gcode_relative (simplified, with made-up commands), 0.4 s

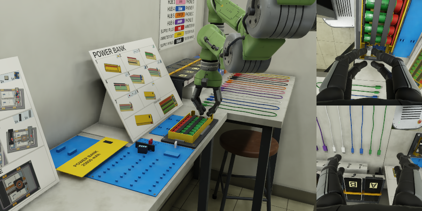R 327 -514 144, 0 0 -100, 0 100 0, 126, tips 18 -74 147, 18 74 147, -18 74 147, -18 -75 146. L 306 -284 41, 0 -2 -100, 100 -2 0, 8, tips 19 12 146, 18 -12 147, -18 -12 147, -18 12 147. Base. Camera 127 829 420, 29 -90 -31, -95 -32 3

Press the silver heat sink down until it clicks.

T1 G91 G1 X0.0 Y0.4 Z0.2
T2 G91 G1 X0.2 Y0.8 Z-0.8 A0.0 B0.0 C0.0 S0.0
T2 M100 (thumb) 0.0 -4.0 -0.1
T2 M100 (index) 0.0 5.2 0.0
T2 M100 (middle) 0.0 5.7 0.1
T2 M100 (ring) 0.0 -6.3 0.2
